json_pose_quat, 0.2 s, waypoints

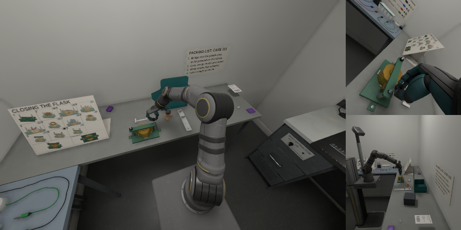R 502 101 138, 0 0 -100, 26 96 0, 14, tips 13 26 104, 18 52 105, 3 52 105. Base. Camera 15 134 705, 63 -21 -74, -32 -95 0
{"arm": {"position": [0.502, 0.101, 0.138], "rotation": [0.001, 0.133, 0.991, -0.001], "gripper": 0.014, "thumb": [0.013, 0.026, 0.104], "index": [0.018, 0.052, 0.105], "middle": [0.003, 0.052, 0.105]}, "base": [0.000, 0.000, 0.000]}

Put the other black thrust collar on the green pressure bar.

{"arm": {"position": [0.503, 0.102, 0.131], "rotation": [0.002, 0.131, 0.991, 0.000], "gripper": 0.000, "thumb": [0.014, 0.036, 0.101], "index": [0.017, 0.045, 0.103], "middle": [0.004, 0.048, 0.103]}, "base": [0.000, 0.000, -0.001]}
